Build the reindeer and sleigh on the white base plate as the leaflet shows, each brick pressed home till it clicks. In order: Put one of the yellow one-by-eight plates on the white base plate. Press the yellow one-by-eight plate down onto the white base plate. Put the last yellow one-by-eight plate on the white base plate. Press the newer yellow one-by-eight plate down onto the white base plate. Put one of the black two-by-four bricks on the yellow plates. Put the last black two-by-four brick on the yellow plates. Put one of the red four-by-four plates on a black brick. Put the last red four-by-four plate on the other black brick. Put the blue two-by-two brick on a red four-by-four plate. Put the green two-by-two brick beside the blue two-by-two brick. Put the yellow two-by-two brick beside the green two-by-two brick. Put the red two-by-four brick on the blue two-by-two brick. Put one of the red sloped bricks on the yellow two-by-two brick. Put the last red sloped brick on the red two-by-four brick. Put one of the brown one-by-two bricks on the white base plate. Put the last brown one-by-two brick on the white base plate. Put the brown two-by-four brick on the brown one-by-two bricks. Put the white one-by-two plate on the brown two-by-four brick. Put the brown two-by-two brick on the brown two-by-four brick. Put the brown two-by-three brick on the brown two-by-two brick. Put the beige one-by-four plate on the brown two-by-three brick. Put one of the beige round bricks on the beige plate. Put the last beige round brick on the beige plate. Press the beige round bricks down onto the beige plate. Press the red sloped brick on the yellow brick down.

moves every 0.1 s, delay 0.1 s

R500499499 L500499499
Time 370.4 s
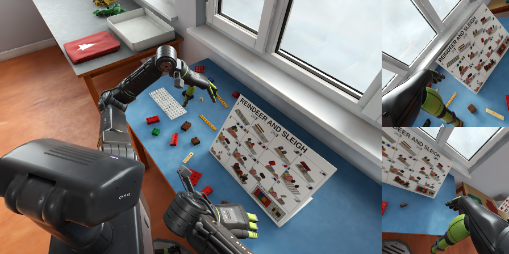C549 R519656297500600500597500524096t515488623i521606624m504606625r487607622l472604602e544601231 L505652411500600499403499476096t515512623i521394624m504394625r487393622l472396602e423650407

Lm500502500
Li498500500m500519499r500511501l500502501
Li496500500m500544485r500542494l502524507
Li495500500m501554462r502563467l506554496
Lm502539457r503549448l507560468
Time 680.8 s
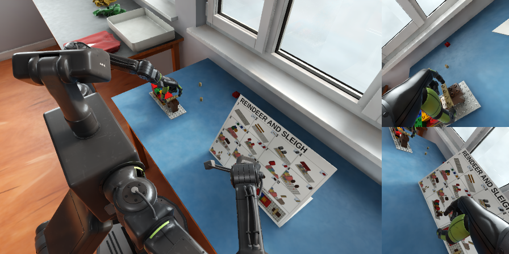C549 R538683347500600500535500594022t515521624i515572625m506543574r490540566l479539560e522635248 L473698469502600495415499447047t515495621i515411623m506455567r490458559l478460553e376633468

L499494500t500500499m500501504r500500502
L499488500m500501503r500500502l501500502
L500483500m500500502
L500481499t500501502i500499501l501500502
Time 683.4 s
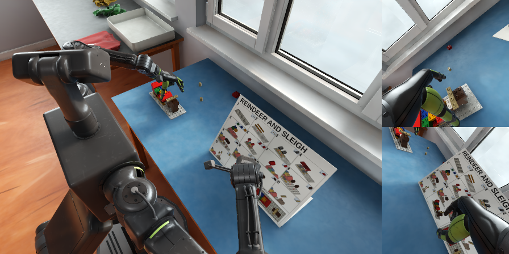C549 R538683347500600500535500594022t515521624i515572625m506543574r490540566l479539560e522635248 L474691470502600496415500447096t515510623i523399626m506397625r490460566l478461559e376631468

L529496514501507501500i500511500m500512500
L536499516501509501500i500513500m500512500
L540504519501510500500t500497498i500511500m500512500
L540510518502510500500t500491499i500512500m500512500
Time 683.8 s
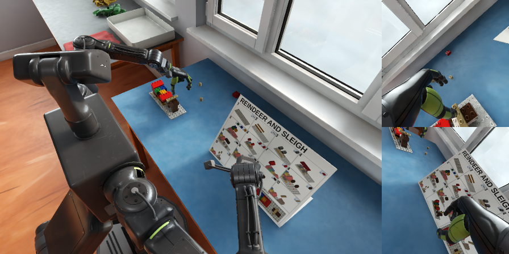C549 R538683347501600500535500594022t515521624i515572625m506543574r490540566l479539560e522635248 L486689476500600497410499456066t515496625i523417626m506414625r490460566l478461559e389627471

L536515517502510500500t500489500i500512500m500512500
L531518515502509499500t500488500i500505500m500507500
L525519512501507499500t500489500i500504500m500505500
L520518510501506499500t500489500m500503500
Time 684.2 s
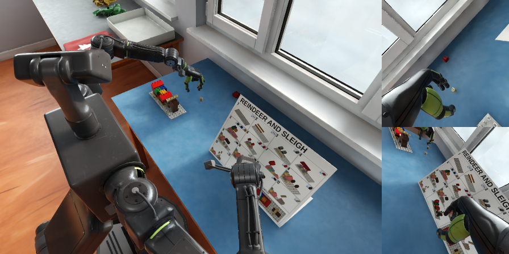C549 R538683347500600500535500594022t515521624i515572625m506543574r490540566l479539560e522635248 L503696484500600499405499470041t515485624i523430625m506428625r490460566l478461559e405629473

L515516508501504499500t500497499i500505499m500504499
L509514505501502500500t500498500i500501500m500501500
L504512502t500496499i500502499m500503499e508504499
L501507501t501488498i500505499m500505499r500500497l501500498e504501500
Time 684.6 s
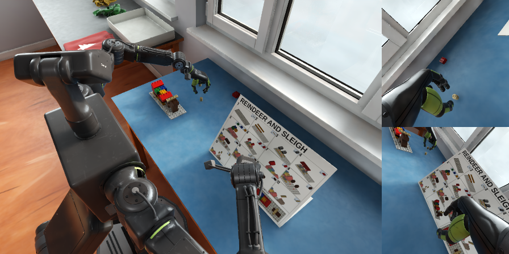C549 R538683347500600500535500594022t515521624i515572625m506543574r490540566l479539560e522635248 L510703488499600499403499477029t515477624i523433625m506432625r490460566l478461559e414633472

Lt500499500i500499500m500501500r501500500l501500500e501499500
Li500497501m500497501r500500501
hold
L499500499t500502501l500500501
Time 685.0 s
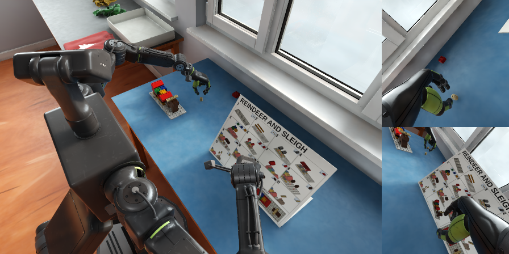C549 R538683347500600500535500594022t515521624i515572625m506543574r490540566l479539560e522635248 L510705488500600500403500477024t515473624i523433625m506434625r490460565l479461559e415633472

L500505499
L500511500
L500514500
L499515500
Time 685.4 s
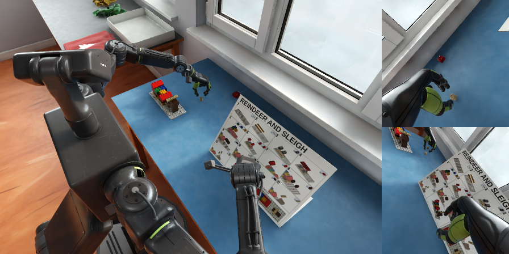C549 R538683347500600500535500594022t515521624i515572625m506543574r490540566l479539560e522635248 L511708488500600500403500477028t515475624i523432625m506432625r490460566l479461560e416635472

L499513500
L499509500t500494500i500505500m500505500
L499504500
L499501499t500494500i500506500m500505500
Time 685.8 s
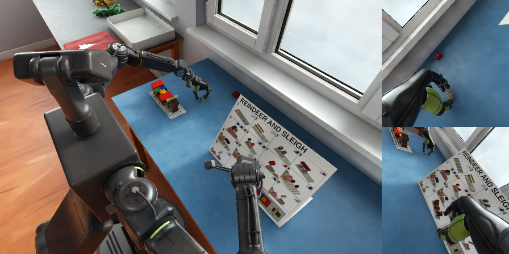C549 R538683347500600500535500594022t515521624i515572625m506543574r490540566l479539560e522635248 L510714488500600500403500476025t515474625i523433626m506433625r490460566l479461560e417638472

L499500499t500495500i500506500m500505500
L499501499t500495500i500506500m500505500
Lt500495500i500506500m500505500
L500500500t500500499i500501500m500505500
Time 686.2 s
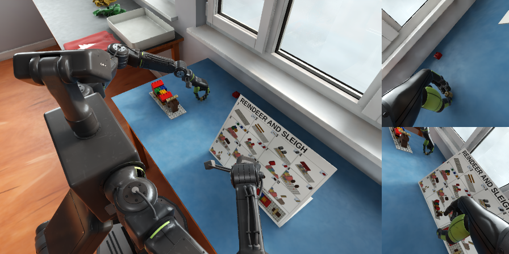C549 R538683347500600500535500594022t515521624i515572625m506543574r490540566l479539560e522635248 L510715488500600500403500476011t515467625i524441626m506440625r490460566l479461560e417638472

Li500500499m500505499
L499498500t501491497i499505498m500502498r500500499l500500499
L499495499t501484496i499508498m500503498r500500497l500500497
L499490499t501484496i499508498m500503498l501500497
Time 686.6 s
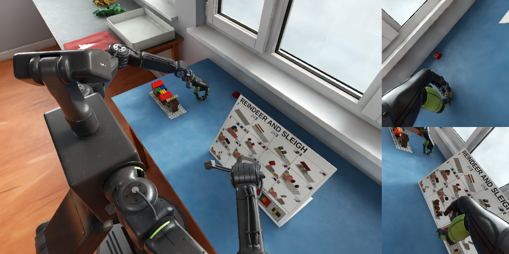C549 R538683347500600500535500594022t515521624i515572625m506543574r490540566l479539560e522635248 L510715488499600500403499476009t515467624i524442625m506443625r490460566l479461560e417638472

L499486500t501487496m500505497r500500497
L499484500i498508497m500506497r500500497l501499498
L499484500l500500498
L499485500r500500497l500500498
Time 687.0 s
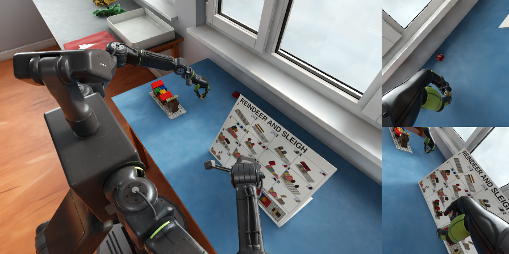C549 R538683347500600500535500594022t515521624i515572625m506543574r490540566l479539560e522635248 L510710488500600500403500476007t515464624i524443626m506442625r490460562l479460556e416636472

L500490500l500500498
Lr500499497l500499498
L499499499
Lr500499498l500499498
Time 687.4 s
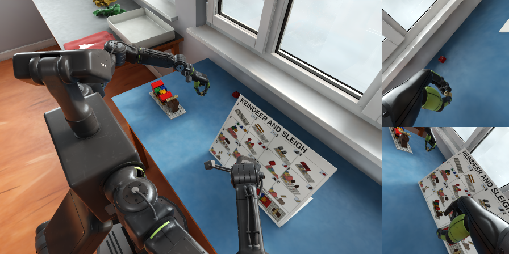C549 R538683347500600500535500594022t515521624i515572625m506543574r490540566l479539560e522635248 L510706488500600500403500476006t515464624i524443626m506442625r490460558l478460553e415635472

L499497500
L496491499e496493501
L492483498500499499500t502488497r500499499l500499499e490489501
L485478495500496499500
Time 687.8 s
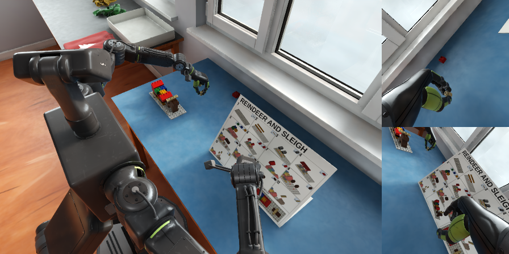C549 R538683347500600500535500594022t515521624i515572625m506543574r490540566l479539560e522635248 L509704488500600500403500476006t515464624i524444625m506442625r490459557l478459552e414633472

L476478492500494500500
L468477488499492499500t502488496i498508497r499498499
L461481484499491499500t502486495m500507497
L458484479499490499500t502484494i498509496m500508496
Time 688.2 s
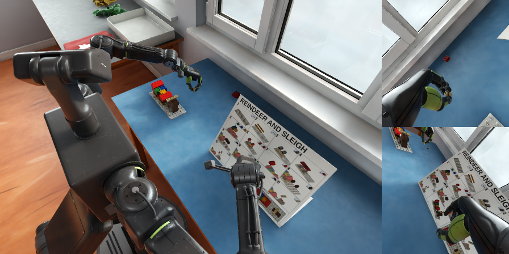C549 R538683347500600500535500594022t515521624i515572625m506543574r490540566l479539560e522635248 L498695484502600500406501466006t515464625i524443625m506442625r490457556l478458551e403629473

L458486477499490499500t502483494i498510497
L460488478499490499500i498511496
L463491479499491499500i497511496
L467493481500492500500
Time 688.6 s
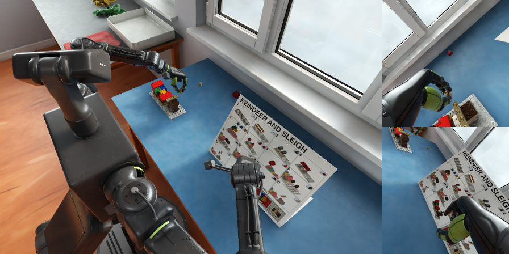C549 R538683347500600500535500594022t515521624i515572625m506543574r490540566l479539560e522635248 L481689474504600499412503453006t515464624i525443626m507442625r489457556l478458551e383629470

L472494484500494500500
L477496487499496500500
L481500489499497500500
L487504493
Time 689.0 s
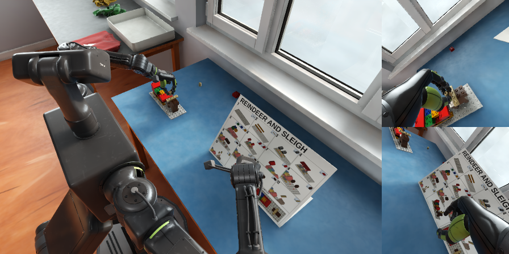C549 R538683347500600500535500594022t515521624i515572625m506543574r490540566l479539560e522635248 L469687468505600499416504445006t515464624i524443626m507442625r489457556l478458551e371632466

L493507496
L498505498500500501500
hold
hold
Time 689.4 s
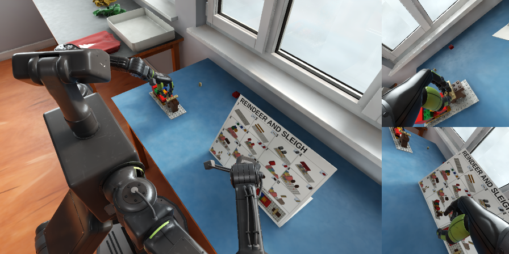C549 R538683347500600500535500594022t515521624i515572625m506543574r490540566l479539560e522635248 L467689466505600499417504444006t515464624i524443626m507442625r489457556l478458551e368633465

hold
L500501499501500500500
L501503499
L501504499501500500500
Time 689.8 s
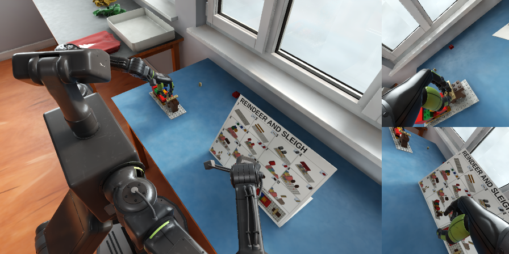C549 R538683347500600500535500594022t515521624i515572625m506543574r490540566l479539560e522635248 L467690466505600500417504444006t515464624i524443626m507442625r489457556l478458551e368633465

L501503500
L500503499
L500503500t504483494m499508497
L500503500
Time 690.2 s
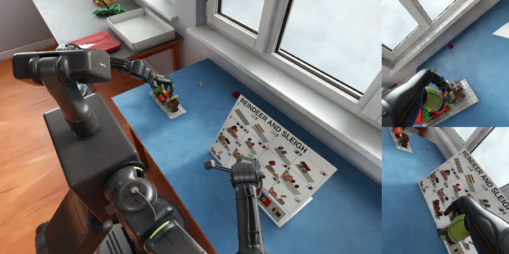C549 R538683347500600500535500594022t515521624i515572625m506543574r490540566l479539560e522635248 L467692466505600501417504444006t515464624i524443626m507442625r489457556l478458551e369633465

hold
L500501500
hold
hold
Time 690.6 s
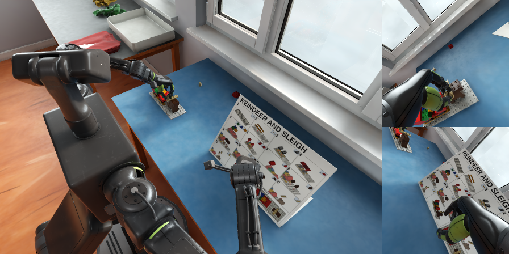C549 R538683347500600500535499594022t515521624i515572625m506543574r490540566l479539560e522635248 L467692466505600501417504444006t516464624i524443626m506443625r489457556l478458551e369633465

L501503500
L501504501
hold
hold
